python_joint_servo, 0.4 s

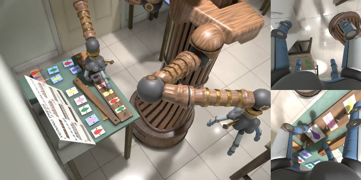R joints 49 93 -109 128 80 -73 67, 513 -172 54, 0 0 -100, 97 23 0, 76, tips 0 -48 179, 139 0 164, 0 48 179, -139 0 164. L joints 14 107 72 132 -115 -91 -17, 148 626 346, 0 0 -100, 68 -74 0, 195, tips 0 110 179, 110 0 179, 0 -110 179, -110 0 179. Torso joints 279. Camera 831 803 1383, -31 -47 -83, -88 48 6
right.servo_j([0.856, 1.623, -1.910, 2.242, 1.393, -1.273, 1.170])
right.gripper.move(0.076)
right.move_thumb(0.000, -0.048, 0.179)
right.move_index(0.139, 0.000, 0.164)
right.move_middle(0.000, 0.048, 0.179)
right.move_ring(-0.139, 0.000, 0.164)
left.servo_j([0.252, 1.874, 1.253, 2.306, -2.004, -1.594, -0.297])
left.gripper.move(0.195)
left.move_thumb(0.000, 0.110, 0.179)
left.move_index(0.110, 0.000, 0.179)
left.move_middle(0.000, -0.110, 0.179)
left.move_ring(-0.110, 0.000, 0.179)
torso.move(0.279)

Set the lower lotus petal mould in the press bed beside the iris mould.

right.servo_j([0.683, 1.617, -1.832, 2.000, 1.500, -1.314, 1.274])
right.move_index(0.147, 0.000, 0.157)
right.move_ring(-0.146, 0.000, 0.157)
left.servo_j([0.252, 1.873, 1.255, 2.307, -2.002, -1.593, -0.297])
